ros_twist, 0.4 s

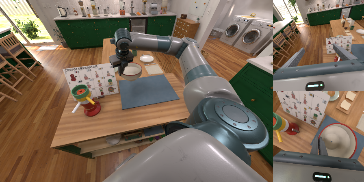R 602 -261 323, 35 -1 -94, -5 -100 0, 4. L 563 322 616, 85 -23 -47, -28 -96 -3, 128. Base. Head -36 48. Camera 119 -46 718, 54 -39 -75, -59 -81 0

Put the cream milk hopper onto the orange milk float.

right_twist: {linear: {x: 0.036, y: 0.231, z: 0.051}, angular: {x: 0.00, y: 0.01, z: 0.33}}
right_gripper: {position: 0.000}
left_twist: {linear: {x: 0.000, y: 0.001, z: 0.000}, angular: {x: 0.00, y: 0.00, z: 0.00}}
left_gripper: {position: 0.128}
cmd_vel: {linear: {x: 0.000, y: 0.000}, angular: {z: 0.000}}
head: {pan: 0.00, tilt: 0.00}
